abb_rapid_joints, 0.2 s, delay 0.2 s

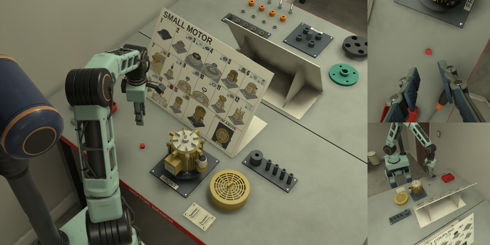R joints -56 29 -22 99 12 54 79, 417 311 191, 0 -1 -100, -77 -64 0, 34. Torso joints 428. Base. Camera -235 -498 1458, 45 42 -78, 69 -72 1
MoveAbsJ [-55.5,29.3,-21.7,99.2,12.5,54.1,79.5], vmax, fine, tool0;
g_MoveTo 33.9;
Set_torso [427.7];
Set_base [0.0,0.0,0.0];

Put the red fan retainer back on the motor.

MoveAbsJ [-53.0,40.3,-17.8,102.4,17.5,40.0,78.3], vmax, fine, tool0;
